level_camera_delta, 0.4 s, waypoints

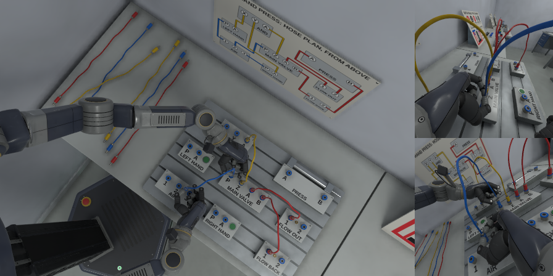R -67 1147 74, -35 41 84, 93 7 35, 2, tips 17 34 106, 19 57 108, 7 45 63, -10 43 56, -22 41 51. L 87 1159 111, -6 74 -67, -100 0 10, 0, tips 20 -39 105, 22 -51 108, 6 -45 63, -10 -42 57, -22 -41 51. Base. Camera 1237, 0 98 20, 100 0 0

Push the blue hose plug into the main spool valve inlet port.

R500500500500500499498t501506498i501495498m500500500r500500500l500501501 L499502499500500500501t498492497i499509495m500500500r500500500l500500500 B500500500
